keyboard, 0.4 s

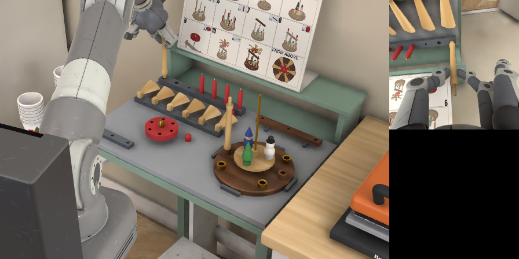R -80 923 1708, 29 86 41, -73 -8 68, 11, tips 0 -20 176, 30 103 173, 0 15 178, -30 99 174. Camera 1095, 1 59 81, 100 -2 0

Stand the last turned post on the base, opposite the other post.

> d15 r19 s29 e9 x11 index 0 2 -1 ring 0 -3 2
